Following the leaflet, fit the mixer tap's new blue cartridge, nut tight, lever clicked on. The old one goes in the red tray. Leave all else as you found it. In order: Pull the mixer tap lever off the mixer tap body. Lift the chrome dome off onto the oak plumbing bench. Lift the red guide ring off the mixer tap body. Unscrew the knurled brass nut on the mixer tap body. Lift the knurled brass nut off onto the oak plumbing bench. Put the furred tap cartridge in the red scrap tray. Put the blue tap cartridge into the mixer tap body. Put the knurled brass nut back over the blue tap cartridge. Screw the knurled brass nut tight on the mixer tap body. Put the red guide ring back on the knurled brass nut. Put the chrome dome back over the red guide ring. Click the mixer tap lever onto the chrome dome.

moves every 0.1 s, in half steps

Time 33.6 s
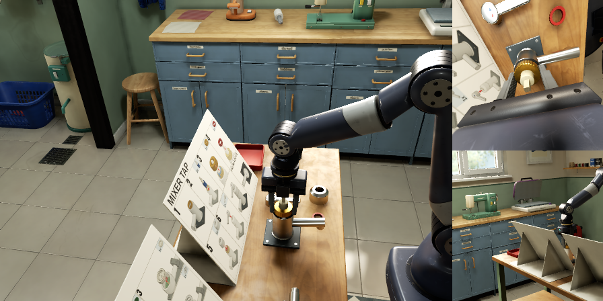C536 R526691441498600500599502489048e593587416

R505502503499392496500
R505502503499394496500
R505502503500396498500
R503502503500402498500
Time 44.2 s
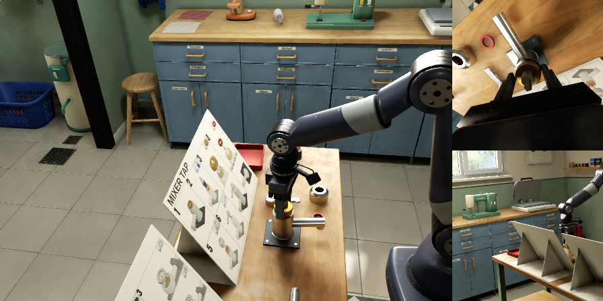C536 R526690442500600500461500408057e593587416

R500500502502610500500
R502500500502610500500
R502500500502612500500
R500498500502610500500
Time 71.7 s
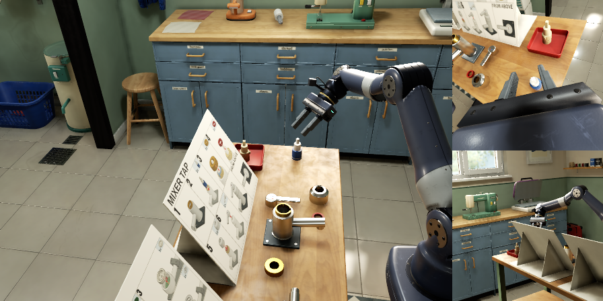C536 R548685531431563465455500589044e607617475

R503516497
hold
hold
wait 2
R494508501
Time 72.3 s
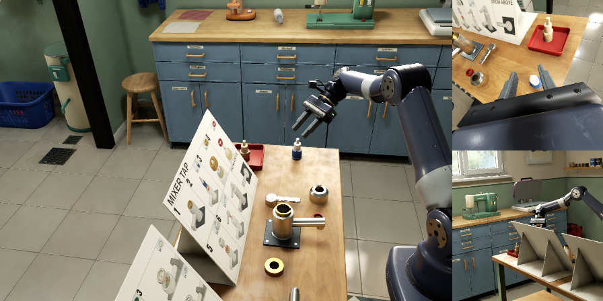C536 R548687531431563464454500589044e607618476

R491520504
R492534502
R496542501
R498544498
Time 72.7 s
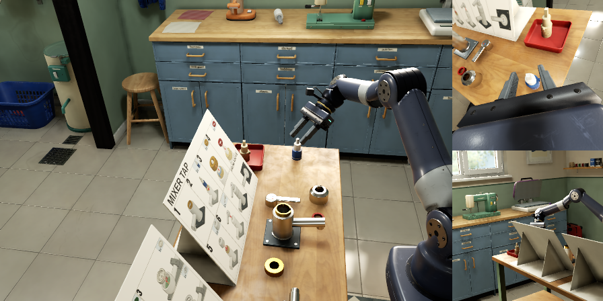C536 R547695532431563464454500589044e606622478

R500538498
R500528498
R500520498
R500508498
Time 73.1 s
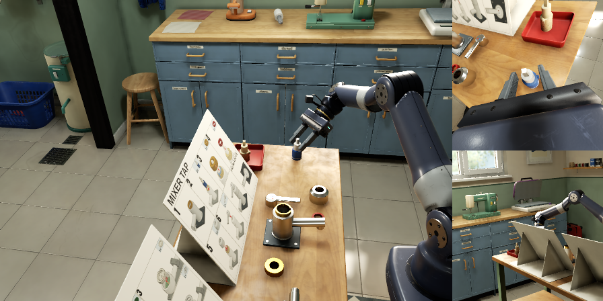C536 R547701532431563464454500589044e605625480

hold
hold
R502498500500500500460
R502498500500500500460
R500498498500500500460
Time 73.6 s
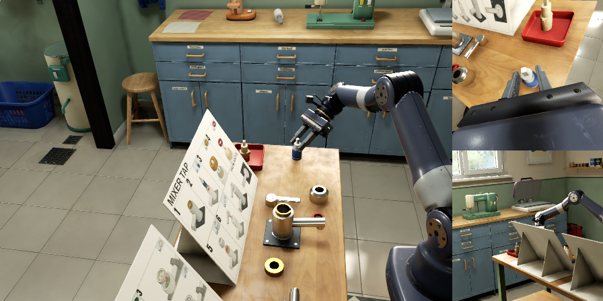C536 R547701532431563464454500589030e605625480

R500498498500500500465
hold
hold
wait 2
R500480498
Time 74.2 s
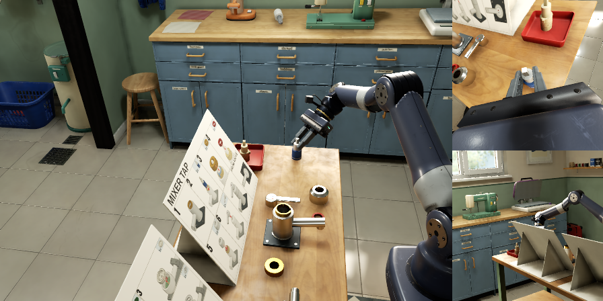C536 R547701532431563464454500589022e605625480

R500458498
R502428498
R502404498
R500392498500502500500
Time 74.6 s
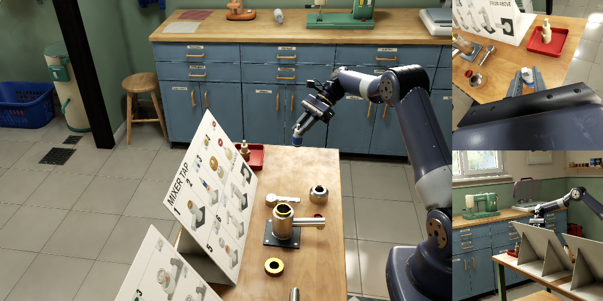C536 R547684532431563465454500589022e606619476

R499398494498504502500
R493422485497514505500
R490448480495528505500
R489470476493534506500
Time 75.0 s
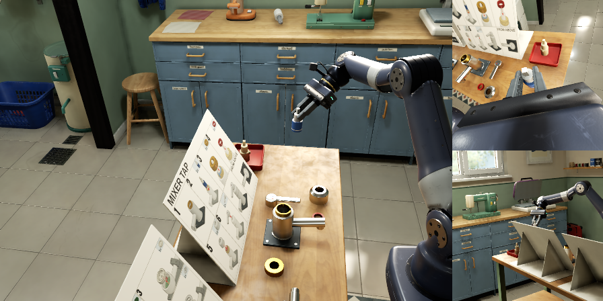C536 R545669529425560473468502595022e608609468

R491484477493536508500
R491492479493538506500
R491494479493538504500
R489498478493536504500
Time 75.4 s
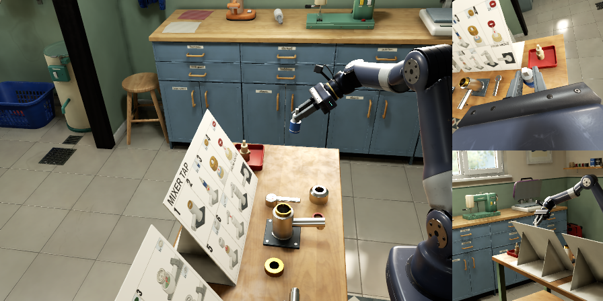C536 R544667525418556490492506600022e610599457

R489498478495536503500
R491498475495538503500
R493498475495538503500
R490498473496536501500
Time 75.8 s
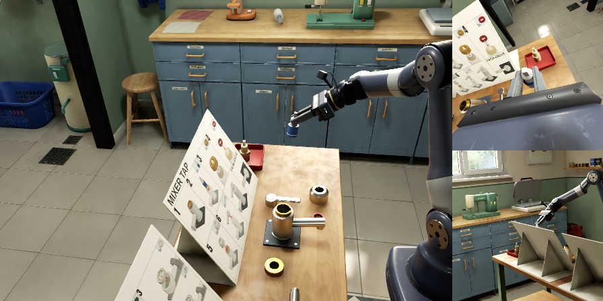C536 R541667520417553514523511597022e611592445

R490498473496536501500
R491498469496538501500
R492498465496538501500
R490500463496538499500
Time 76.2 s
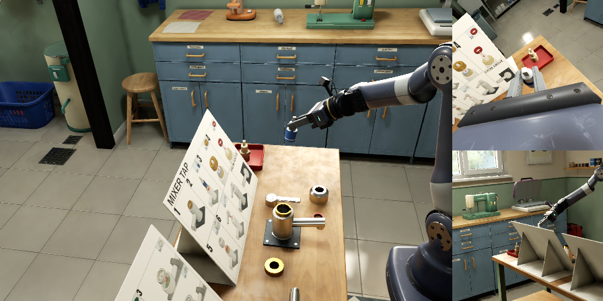C536 R540667513423554535550514586022e611586431

R489500459498538498500
R488498453498536500500
R488500443498538500500
R486500434496538499500
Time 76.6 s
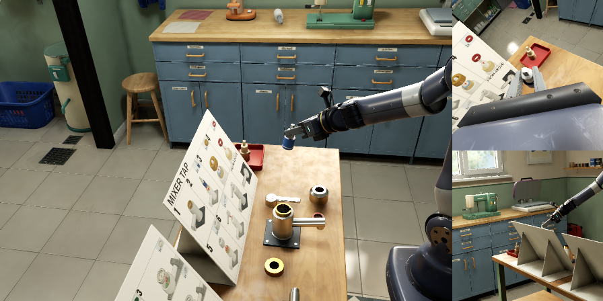C536 R538667503435554552569516570022e613583418

R482500424496536499500
R479500412496536499500
R477502403495534497500
R477504394495530495500
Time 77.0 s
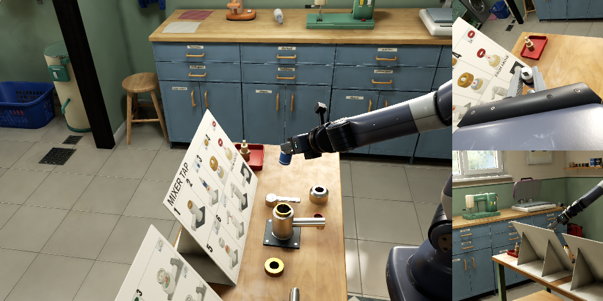C536 R533667481454557567587517546022e617581408

R476502399495528495500
R477504401494530493500
R478504408496532491500
R480502418498536490500
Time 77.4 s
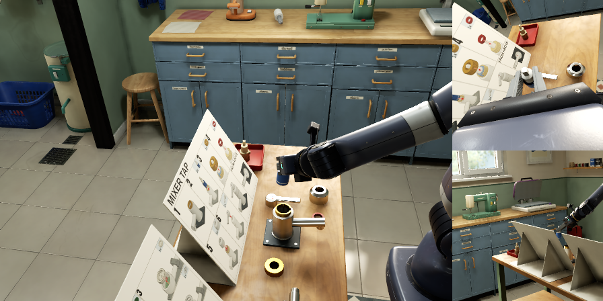C536 R529668460474561574596512524022e614582406

R485500432498536490500
R490502445497536488500
R494504454497536488500
R494512462499532488500
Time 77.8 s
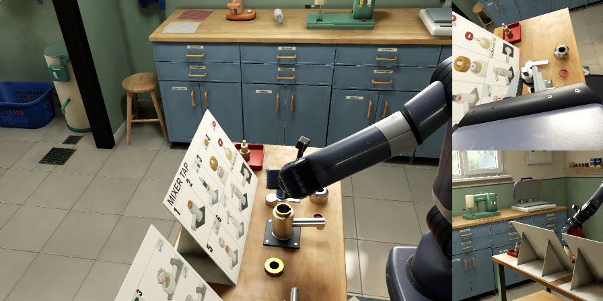C536 R528668447499564577600504497022e600584404

R496522472500526490500
R497528486501516494500
R499528496
R500518500500502500500
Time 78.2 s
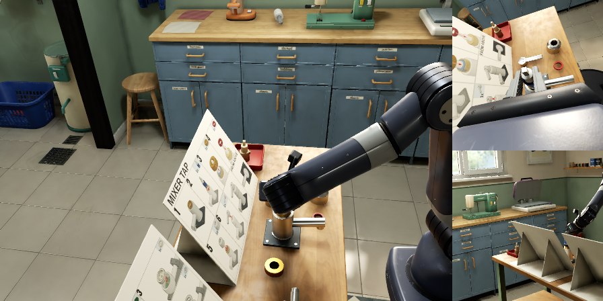C536 R528674444510563577599500487022e590587403

hold
hold
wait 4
R503500503
hold
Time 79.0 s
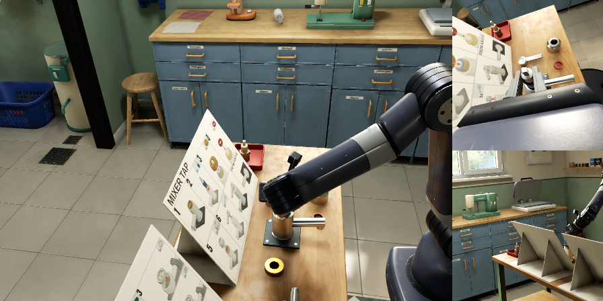C536 R528675444510563577599500487022e589587403

hold
R500498502
hold
R502500502
R504506499
R503512497
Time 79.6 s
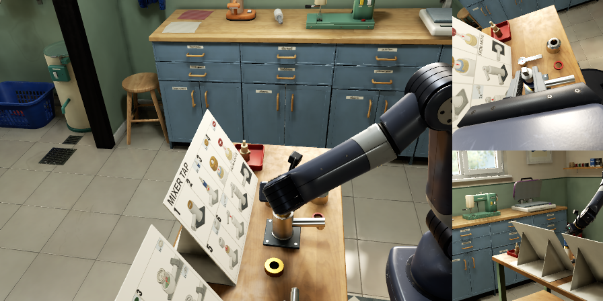C536 R528675444510563577599500487022e589587403

R502514498
R502514500
hold
hold
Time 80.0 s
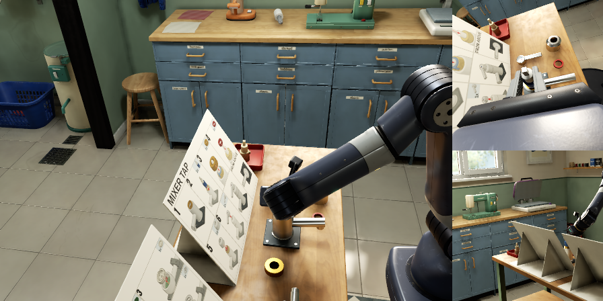C536 R528678444510563577599500487022e588588403

hold
R500512502
R500526502
R500530502
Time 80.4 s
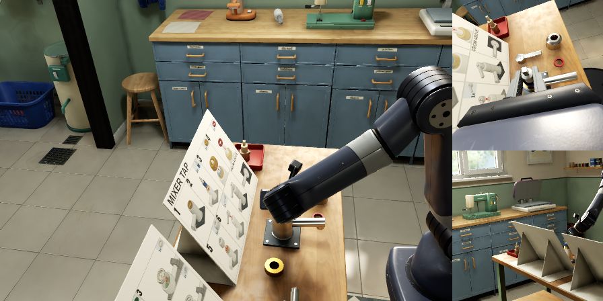C536 R528681444510563577599500487022e586589403

R500528502
R500522502
R500518502
R500512502
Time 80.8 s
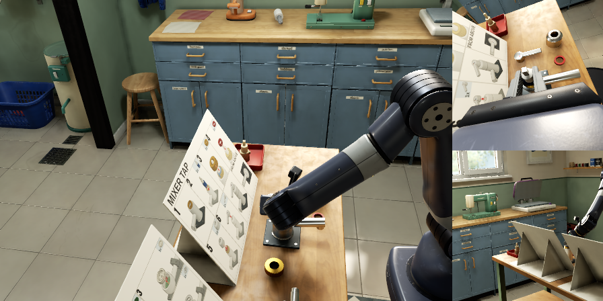C536 R528684443510562578599500487022e583590402

hold
hold
R501506504
R501500504496498501500
R500500502498492500500
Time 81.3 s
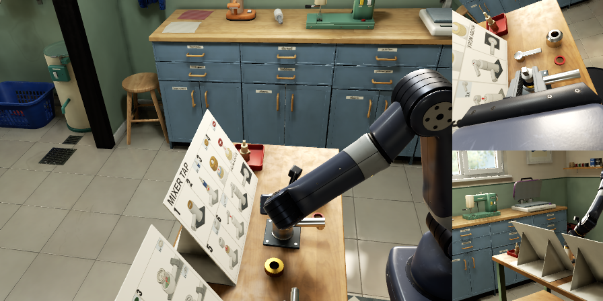C536 R528684444509563577599500488022e584590402

R500500502500486500500
R500500502500484500500
R500500502498486500500
R500506502500490500500
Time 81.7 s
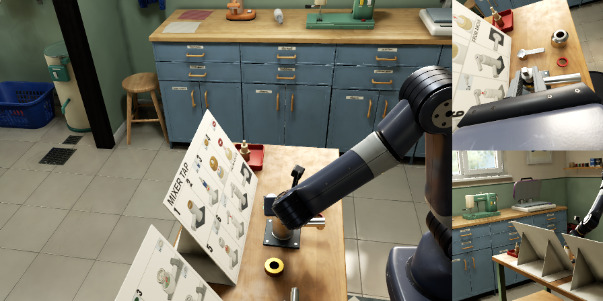C536 R528684443501563578600500498022e587588402

R501510504
R501512504
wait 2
R501506504498500498500
R501500504498502498500
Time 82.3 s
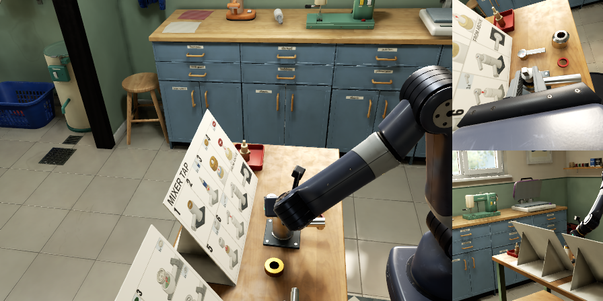C536 R528685443501563578600500499022e587588402

R501498504498510498500
R501498504500516500500
R503500503502520500500
R503500503500522500500
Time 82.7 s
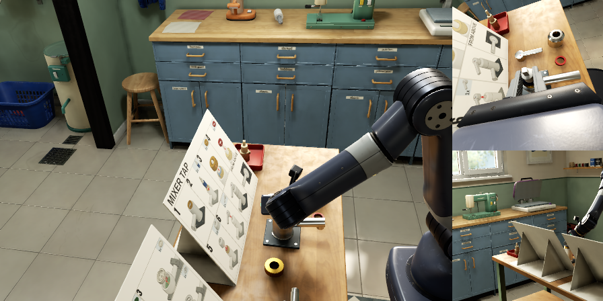C536 R528684444509563577599500488022e584590402

R502500502500520500500
R502500502500518500500
R502506502500512502500
R502510502
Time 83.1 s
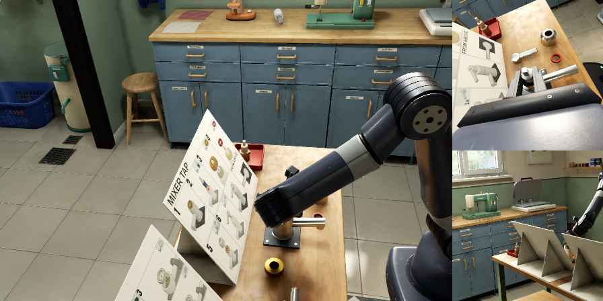C536 R528684444519563575597500476022e580591403

R500512502
hold
hold
R500506502
R500500502498498500500
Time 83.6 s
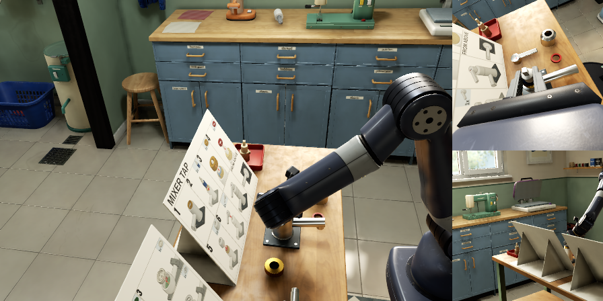C536 R528684443519563576597501475022e580591403

R500498502498492500500
R500498502500484500500
R498498502500480500500
R498498502500480500500
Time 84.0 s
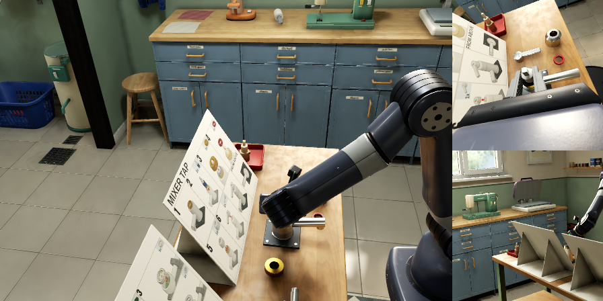C536 R528684444510563577599500487022e583590403

R500500502500480500500
R500500502502480500500
R500498502500482500500
R500498502500480500500
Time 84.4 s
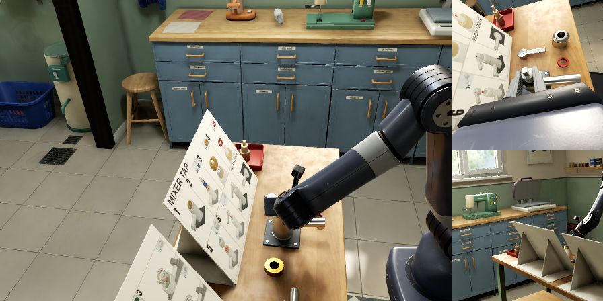C536 R528684443500563577600500499022e587588402

R500498502502480500500
R500500502502482500500
R500506502500488500500
R500510502
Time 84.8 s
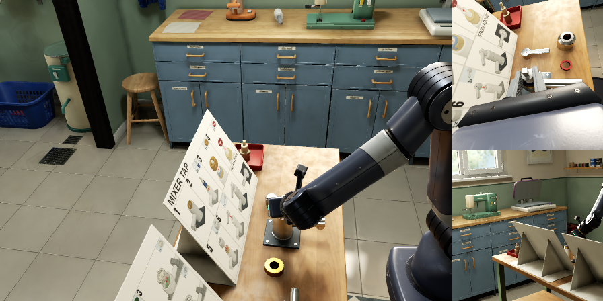C536 R528684444492563578600501510022e590587402

R500512502
R500512502498496498500
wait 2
R500506502
R500500502498498498500
R500498502498504498500
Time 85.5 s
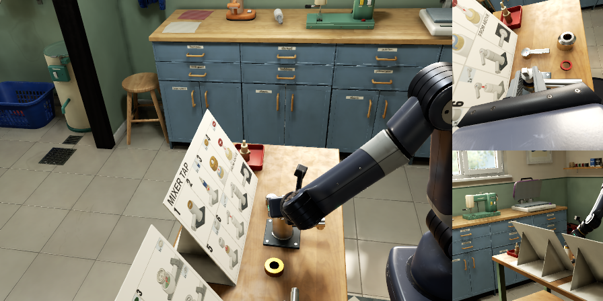C536 R528685444492563577599500510022e591587402

R502498502500512498500
R502498502500516500500
R502500502500518500500
R502500502500520500500
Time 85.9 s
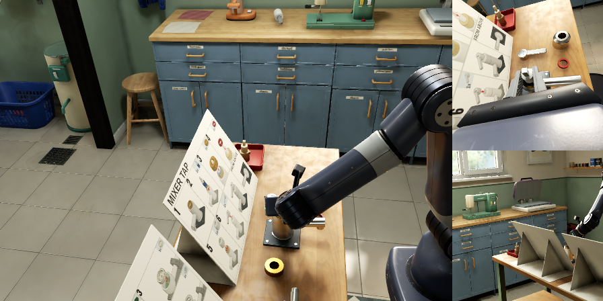C536 R528684444499563578600500501022e587588402

R502500502500520500500
R502500502500520500500
R502500502500518500500
R502500502500518500500
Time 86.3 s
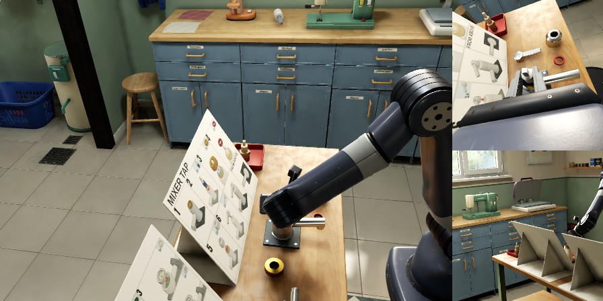C536 R528684444512563577599500485022e583590403

R502500502500520500500
R502500500500522500500
R502500500500522502500
R502500500500522502500
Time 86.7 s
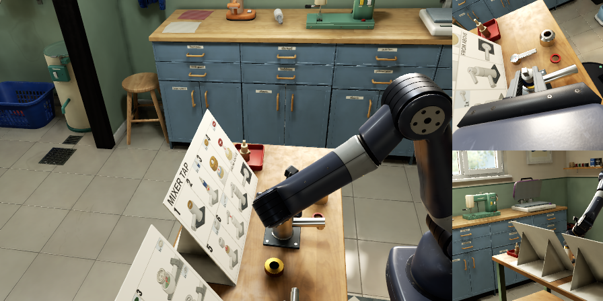C536 R528684444521563575596500473023e579592403

R502500500500520500500
R500506502
R500512500498506502500
R500512500498504502500
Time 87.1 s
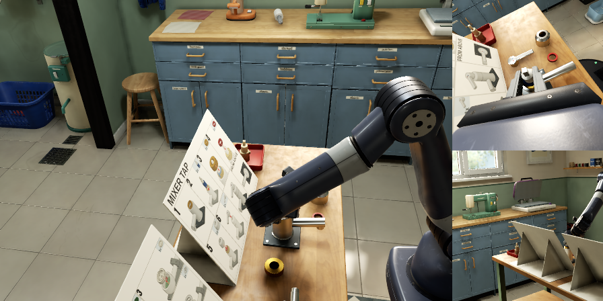C536 R529684444528562573594500465022e576593403

hold
hold
R500510502498500500500
R500508502496496501500
R500506502496490501500
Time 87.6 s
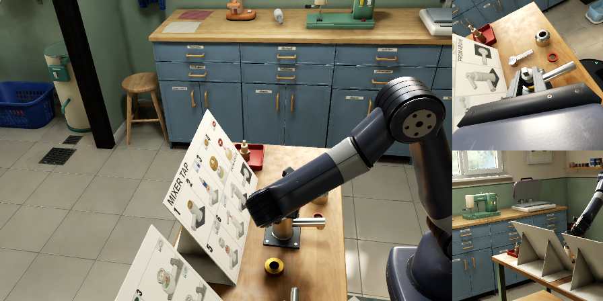C536 R529684444527562574594500466022e577593403

R500504502498486500500
R500502502498486500500
R500502502498492500500
R500502502498496500500
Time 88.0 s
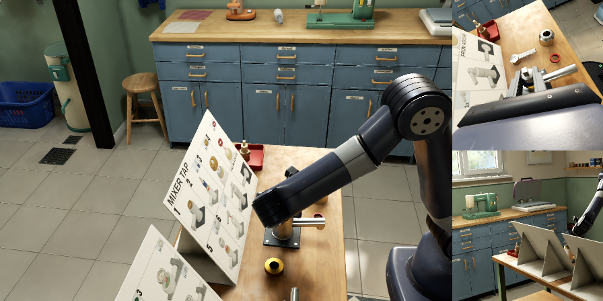C536 R528684444521563575596500473022e579592403

hold
hold
R500502502500498500518
hold
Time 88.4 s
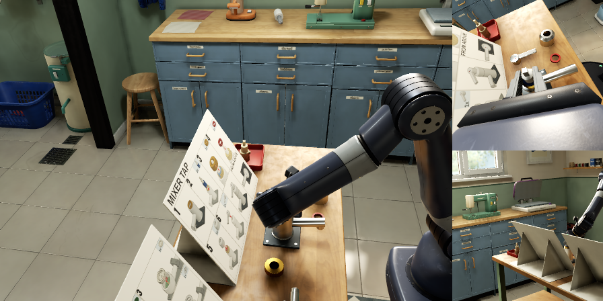C536 R528684444521563575596500474023e579592403

hold
hold
hold
hold
R500480500
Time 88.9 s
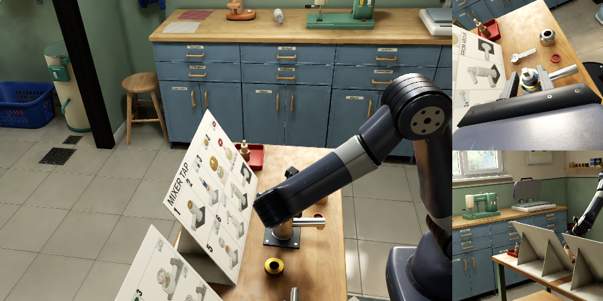C536 R528685444520563575597500474040e579592403

R500458500
R500434500500496502500
R498422500503490503531
R495440497508478507500
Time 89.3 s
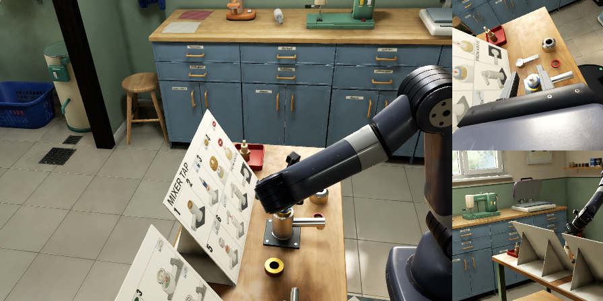C536 R528672444516563576598501478044e588588403

R491470496510468510500
R489486494508466510500
R491490494506466511500
R490492492506464511500
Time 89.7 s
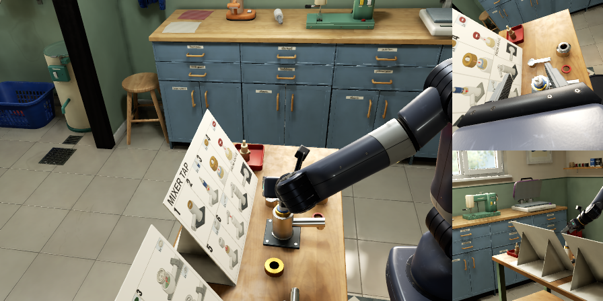C536 R526667442492558581599510503071e599584402

R490494492506462511500
R490496492504462511500
R490496490504462509500
R489496488502464508500
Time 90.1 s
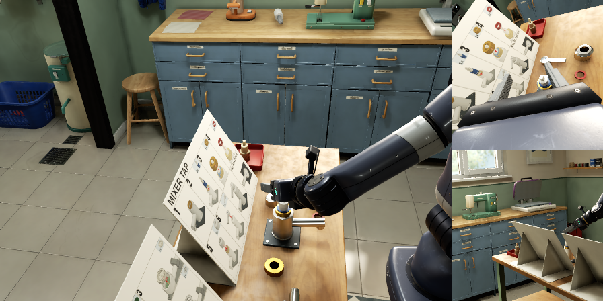C536 R523666440465553577594517531071e609582403

R489498486502464508500
R490498484502462508500
R490498484499462506500
R490498482499462504500
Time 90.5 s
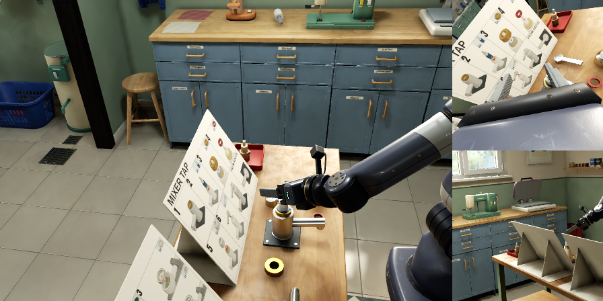C536 R521666437445550567582521553071e618581404

R490500480499462504500
R491500479498462502500
R491502477498460500500
R491502475498460498500
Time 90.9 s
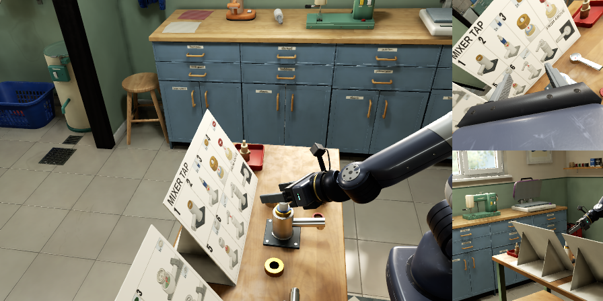C536 R518666432425549544560523577071e625581404

R493504475499462494500
R495506475498464492500
R495506475498464490500
R495508475499464486500
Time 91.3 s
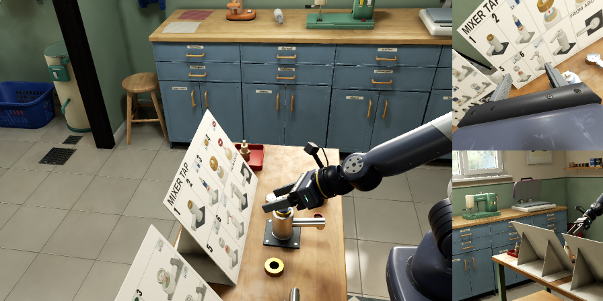C536 R516667426419554522538521590071e628581403

R495510477501464484500
R497510476500466482500
R500510480500468482500
R500510482502468479500
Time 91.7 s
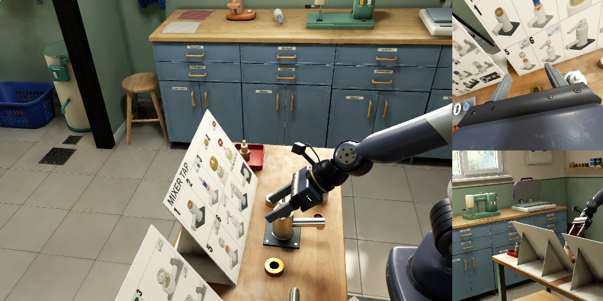C536 R516669421423564501516517597071e626581403

R501512484503468477500
R501514485503470477500
R501512485505472476500
R503512487505472476500
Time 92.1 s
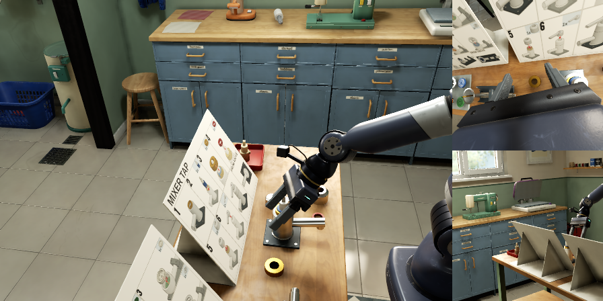C536 R516672418435575489498513599071e620581405

R504514489507472474500
R504516491509474474500
R504516489511474473500
R504516489511476473500
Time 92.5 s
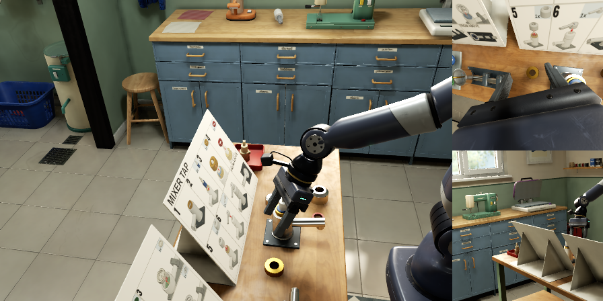C536 R516675415454587483480509598071e613582407

R504518491513476473500
R505522493515478472500
R505524495516480472500
R505528495516480472500
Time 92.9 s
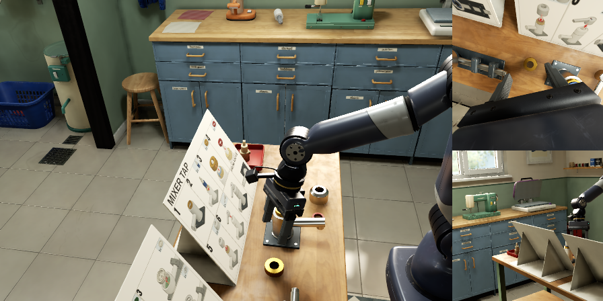C536 R517680413476596486464504593071e603583408

R505534495517480474500
R505556495517484474500
R503574497514488479500
R502588498510492488500
